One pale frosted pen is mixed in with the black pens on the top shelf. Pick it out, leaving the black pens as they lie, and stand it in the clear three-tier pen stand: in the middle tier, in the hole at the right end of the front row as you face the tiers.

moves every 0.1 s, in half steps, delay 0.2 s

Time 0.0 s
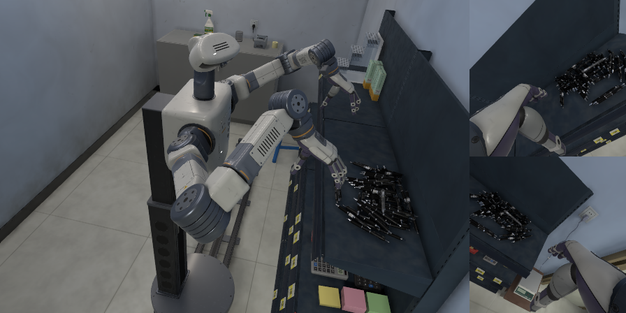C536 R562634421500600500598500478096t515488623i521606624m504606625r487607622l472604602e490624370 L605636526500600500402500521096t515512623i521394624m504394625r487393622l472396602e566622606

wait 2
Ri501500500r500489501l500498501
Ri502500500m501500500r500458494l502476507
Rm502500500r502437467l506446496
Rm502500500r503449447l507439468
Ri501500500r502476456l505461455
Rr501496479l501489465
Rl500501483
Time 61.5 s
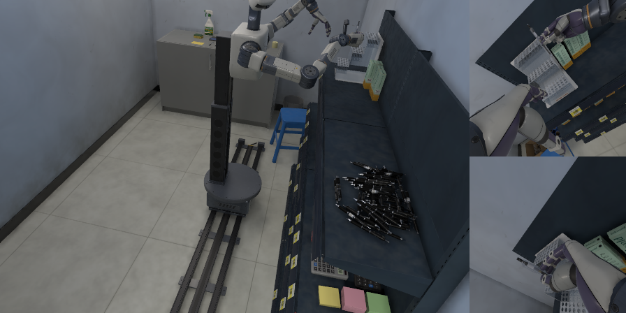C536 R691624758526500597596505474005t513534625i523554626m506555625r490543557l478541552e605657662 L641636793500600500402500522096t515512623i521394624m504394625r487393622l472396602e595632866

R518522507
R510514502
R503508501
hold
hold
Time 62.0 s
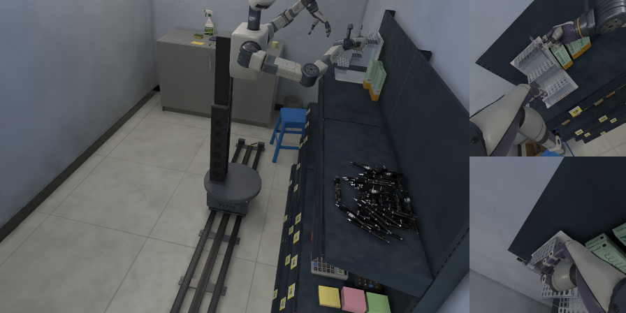C536 R696629761526501597597505474005t513534625i523554626m506555625r490543557l478541552e606658666 L641636793500600500402500522096t515512623i521394624m504394625r487393622l472396602e595632866

R500500500
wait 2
R500506500501500497500
R497514499
R498520501501498497500
R500520500
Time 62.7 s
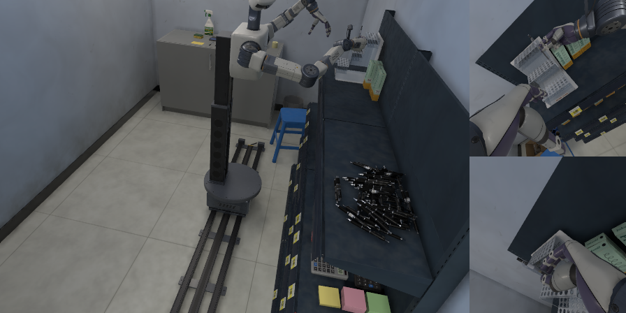C536 R696630761526500597597504474005t513534625i523554626m506555625r490543557l478541552e606659666 L641636793500600500402500522096t515512623i521394624m504394625r487393622l472396602e595632866

R500524500
R499526498
R500526500
R500526500
R500528500
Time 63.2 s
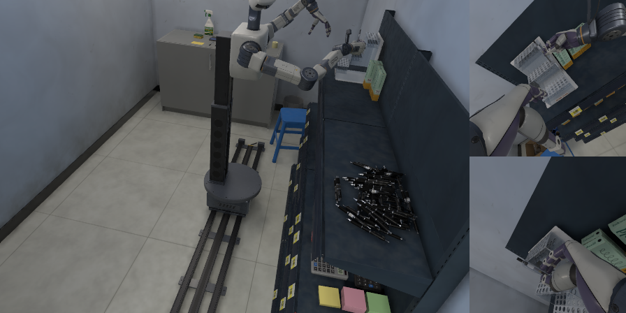C536 R696636761525500597597503475005t513534625i523554626m506555625r490543557l478541552e605663665 L641636793500600500402500522096t515512623i521394624m504394625r487393622l472396602e595632866

R500526500
R502526499
R500524500
R500520500
R500516500
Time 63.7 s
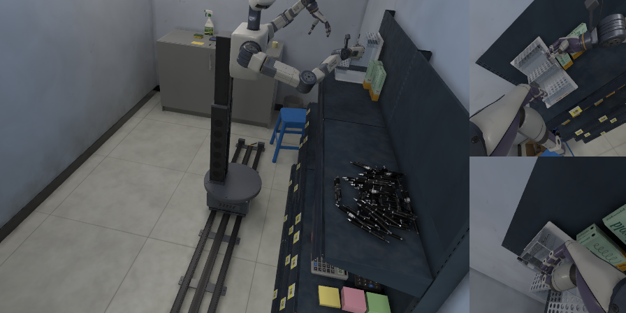C536 R696642761525499597597503475005t513534625i523554626m506554625r490543557l478541552e604667666 L641636793500600500402500522096t515512623i521394624m504394625r487393622l472396602e595632866

hold
R500504500
hold
hold
Rt501505499i500497499m500497499
Rt499500500i500500501m500499500
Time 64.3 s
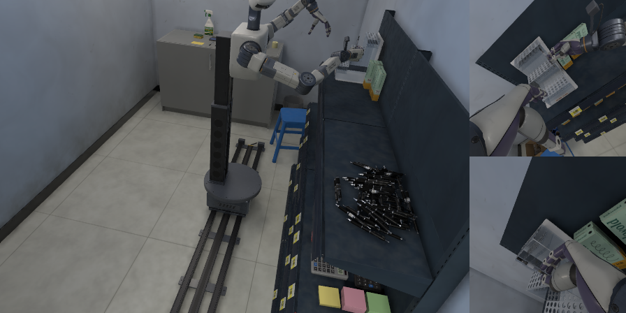C536 R696645761525499597597503475005t513534625i523554626m506555625r490543557l478541552e603670666 L641636793500600500402500522096t515512623i521394624m504394625r487393622l472396602e595632866

Rt500498500i500502500m500502500
Rt500496500i500504500m500504500
Rt501491499i500514500m500512499r500500502l500500502
Rt501491499i500513500m500512500r500498504l500499504
Rt501495499r500500504
Rt501499500i500503499r500498506l501498503
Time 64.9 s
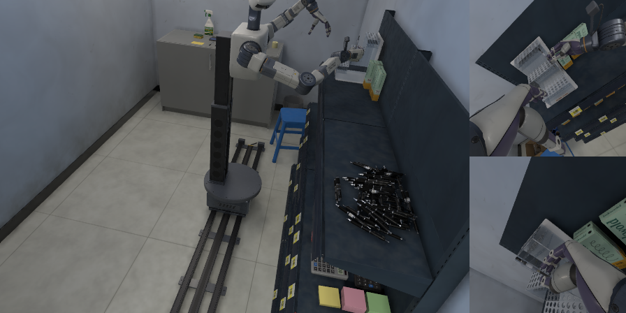C536 R696645761525500597597503475020t513528625i524563626m506562625r490543558l478541553e603670666 L641636793500600500402500522096t515512623i521394624m504394625r487393622l472396602e595632866

Rl501499503
Rl501499503
R500498494r500500502
R494496481
R489492459
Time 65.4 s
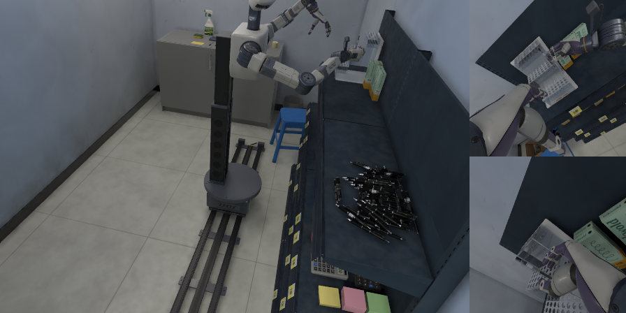C536 R696645760525500597597503475029t514525625i524568625m506568625r490540565l479539559e603670666 L641636793500600500402500522096t515512623i521394624m504394625r487393622l472396602e595632866

R482486436
R468478429
R449470441
R434466461
R425462477
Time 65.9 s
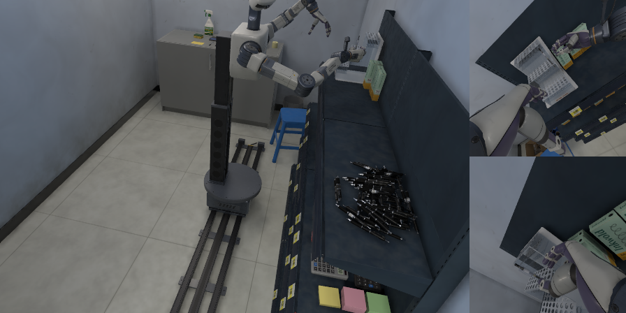C536 R692642750525500597597503475029t514525625i524568625m506568625r490540566l479539559e600669655 L642636793500600500402500522096t515512623i521394624m504394625r487393622l472396602e595632866

R429464486500500500500e477506462
R440468491e483500470
R460480493
R481492497
R496498500
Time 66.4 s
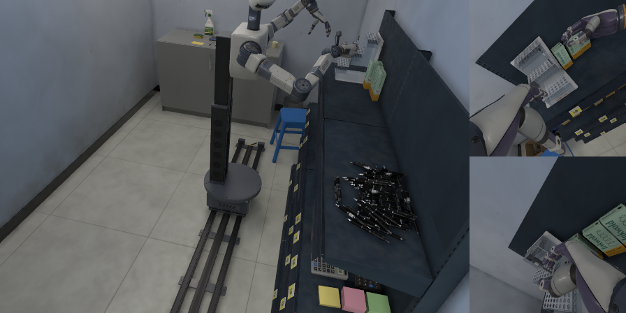C536 R675633743526499597597503474029t514525625i524568625m506568625r490540566l479539559e594671644 L641636793500600500402500522096t515512623i521394624m504394625r487393622l472396602e595632866

R501500502
hold
hold
hold
hold
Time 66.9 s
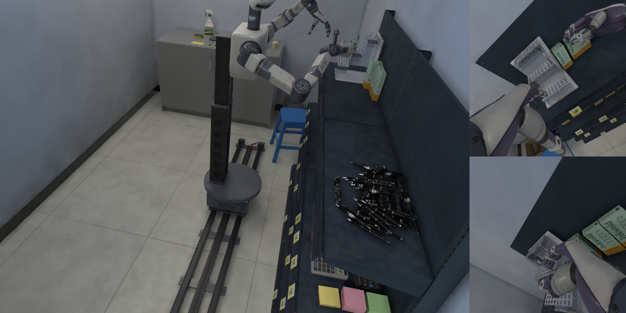C536 R673633743525499597597503475029t514525625i524568625m506568625r490540566l479539559e594671643 L642636793500600500402500522096t515512623i521394624m504394625r487393622l472396602e595632866

hold
hold
hold
hold
hold
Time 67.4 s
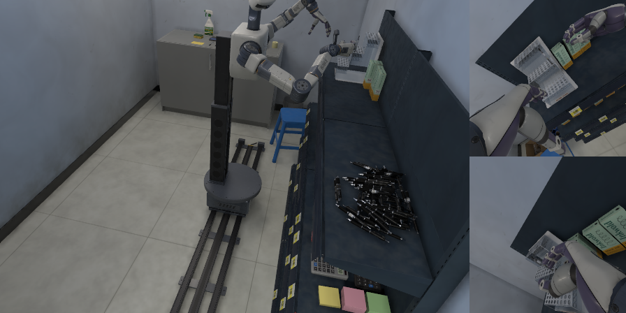C536 R673633743525499597597503475029t514525625i524568625m506568625r490540566l479539559e594671643 L641636793500600500402500522096t515512623i521394624m504394625r487393622l472396602e595632866

hold
hold
hold
hold
hold
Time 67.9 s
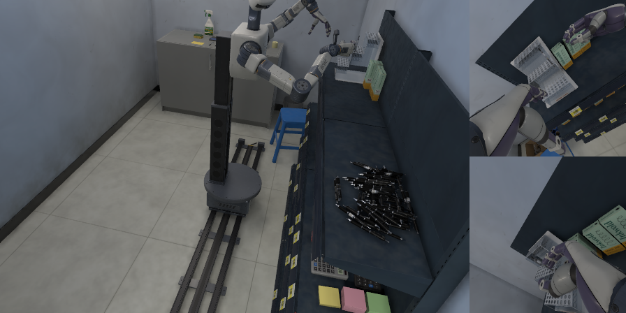C536 R673633743525499597597503475029t514525625i524568625m506568625r490540566l479539559e594671643 L641636793500600500402500522096t515512623i521394624m504394625r487393622l472396602e595632866

done
